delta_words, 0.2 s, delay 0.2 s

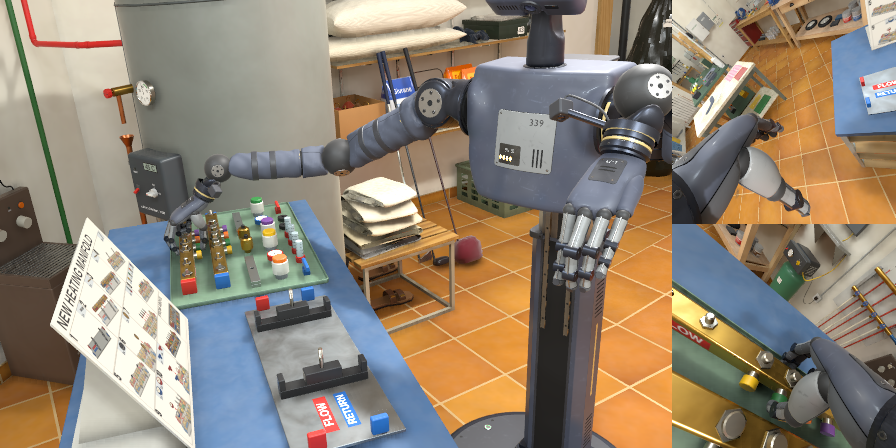R -432 653 1518, 0 100 0, -97 0 -24, 47, tips 15 15 124, 24 78 125, 6 78 125, -10 40 63, -21 39 57. L 291 375 738, 0 100 0, 70 0 71, 96, tips 15 12 123, 21 -106 124, 4 -106 125, -13 -107 122, -28 -104 102. Base. Camera 682, -3 38 93, 100 8 0

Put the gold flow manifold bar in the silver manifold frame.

R right 9 up 44 near 16 tipaway 0 close 15t505549481i497473493m499474491r500500496l501501497 L right 0 B500500500
